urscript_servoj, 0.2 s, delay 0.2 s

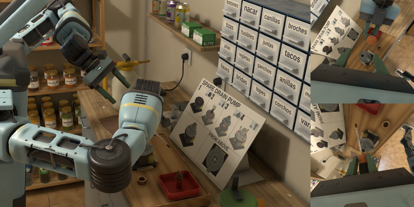R joints 92 46 -75 108 -85 66 115, 469 -107 256, 21 54 -81, -75 -44 -49, 26. L joints 130 23 -100 126 -111 65 -138, 397 -17 341, 64 -34 -69, -76 -41 -50, 66. Torso joints 518. Base. Camera 79 -1225 877, 32 85 -42, 94 -33 3
servoj([1.6053, 0.7966, -1.3155, 1.8809, -1.4919, 1.1549, 2.0047]) # right
rq_move(195) # right
servoj([2.2649, 0.4082, -1.7486, 2.2015, -1.9430, 1.1332, -2.4117]) # left
rq_move(101) # left
set_torso([0.518])
set_base([0.000, 0.000, 0.0000])

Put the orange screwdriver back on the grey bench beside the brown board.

servoj([1.6152, 0.8356, -1.3687, 1.8841, -1.5742, 1.2424, 1.7734]) # right
rq_move(254) # right
servoj([2.2301, 0.6561, -1.7808, 2.2596, -1.9477, 1.0766, -2.3615]) # left
